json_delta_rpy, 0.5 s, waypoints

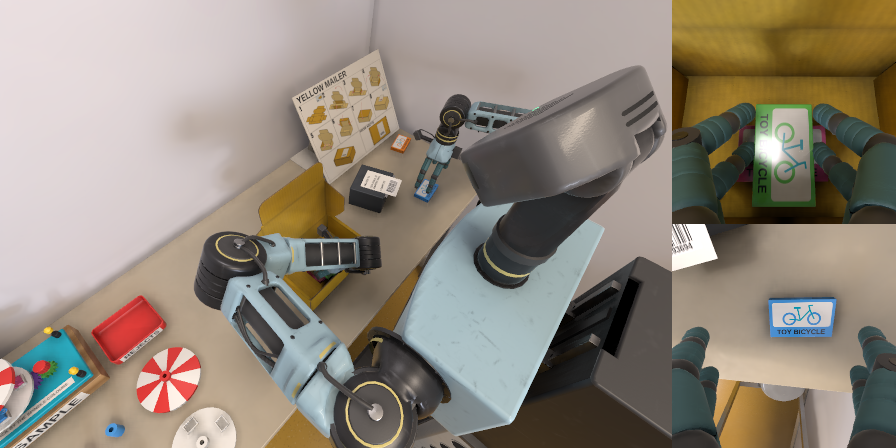R 324 -456 883, -1 2 -100, 13 -99 -2, 112, tips 19 -67 131, 19 66 131, -19 66 131, -19 -66 131. L 398 -28 824, 61 0 -79, 0 -100 0, 44, tips 18 30 131, 19 -30 131, -19 -31 131, -19 31 131. Base. Camera 80 299 1595, 38 -46 -80, -75 -67 3

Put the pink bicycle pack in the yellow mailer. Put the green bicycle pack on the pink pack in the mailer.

{"right": {"position": {"x": -0.6, "y": -21.5, "z": -30.5}, "rotation": {"roll": -0.5, "pitch": -0.2, "yaw": 0.4}, "index": {"index_x": 0.0, "index_y": -0.1, "index_z": 0.1}, "middle": {"middle_x": 0.0, "middle_y": -0.4, "middle_z": 0.0}, "ring": {"ring_x": 0.0, "ring_y": 0.1, "ring_z": 0.0}}, "left": {"position": {"x": 0.2, "y": 0.1, "z": -0.1}, "rotation": {"roll": 0.0, "pitch": 0.1, "yaw": 0.1}, "grip": 0.40, "thumb": {"thumb_x": 0.3, "thumb_y": 0.0, "thumb_z": 0.1}, "index": {"index_x": 0.0, "index_y": -0.3, "index_z": 0.1}, "middle": {"middle_x": 0.0, "middle_y": 24.0, "middle_z": -7.0}, "ring": {"ring_x": 0.0, "ring_y": -24.0, "ring_z": -7.0}}, "base": {"forward": -0.7, "left": 0.1, "turn_left": 0.0}}
